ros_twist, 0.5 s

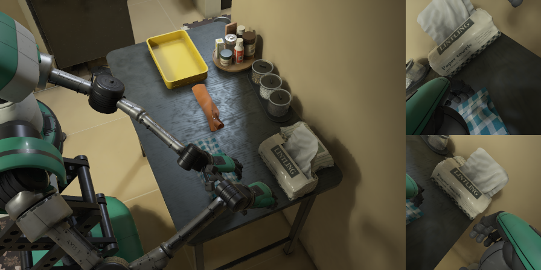R 585 -338 121, 0 -1 -100, 96 26 0, 50, tips 15 15 124, 21 79 125, 4 79 125, -13 80 122, -27 82 109. L 568 -177 23, 4 1 -100, -100 -3 -4, 83, tips 15 0 124, 21 -98 126, 4 -98 126, -13 -99 121, -27 -95 107. Base. Camera 278 -775 1127, 21 58 -79, 93 -37 -2

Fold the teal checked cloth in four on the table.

right_twist: {linear: {x: 0.000, y: 0.000, z: 0.000}, angular: {x: 0.00, y: 0.00, z: 0.00}}
right_gripper: {position: 0.050}
right_thumb: {thumb_x: 0.000, thumb_y: 0.000, thumb_z: 0.000}
right_index: {index_x: 0.000, index_y: 0.000, index_z: 0.000}
right_middle: {middle_x: 0.000, middle_y: 0.000, middle_z: 0.000}
right_ring: {ring_x: 0.000, ring_y: 0.000, ring_z: 0.000}
right_little: {little_x: 0.000, little_y: 0.000, little_z: 0.000}
left_twist: {linear: {x: -0.018, y: 0.077, z: 0.064}, angular: {x: -0.01, y: 0.07, z: 0.10}}
left_gripper: {position: 0.087}
left_thumb: {thumb_x: 0.000, thumb_y: 0.009, thumb_z: 0.000}
left_index: {index_x: 0.000, index_y: 0.000, index_z: 0.000}
left_middle: {middle_x: 0.000, middle_y: 0.000, middle_z: 0.000}
left_ring: {ring_x: 0.000, ring_y: 0.000, ring_z: 0.000}
left_little: {little_x: 0.000, little_y: 0.000, little_z: 0.000}
cmd_vel: {linear: {x: 0.000, y: 0.000}, angular: {z: 0.000}}
